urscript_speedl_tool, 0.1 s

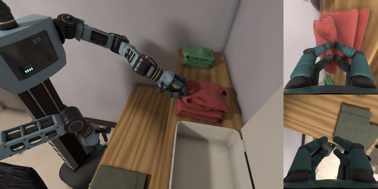R -204 615 366, 19 97 17, 4 16 -99, 12, tips 19 -14 131, 19 14 131, -19 14 131, -19 -14 131. L 170 472 527, 84 50 -21, -49 86 13, 1, tips 19 14 129, 19 -3 131, -19 -2 131, -19 13 131. Base. Camera 921, -3 67 74, 100 5 0

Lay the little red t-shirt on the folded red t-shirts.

speedl(in_tool([0.000, 0.000, 0.000, 0.00, 0.00, 0.00]), a=5) # right
rq_move(229) # right
set_thumb([0.000, 0.000, 0.000]) # right
set_index([0.000, 0.000, 0.000]) # right
set_middle([0.000, 0.000, 0.000]) # right
set_ring([0.000, 0.000, 0.000]) # right
speedl(in_tool([0.001, -0.010, -0.004, 0.00, 0.00, 0.00]), a=5) # left
rq_move(255) # left
set_thumb([-0.005, 0.021, 0.019]) # left
set_index([0.000, -0.020, 0.030]) # left
set_middle([0.000, -0.029, 0.034]) # left
set_ring([0.000, 0.030, 0.032]) # left
set_base([0.000, 0.000, 0.00])
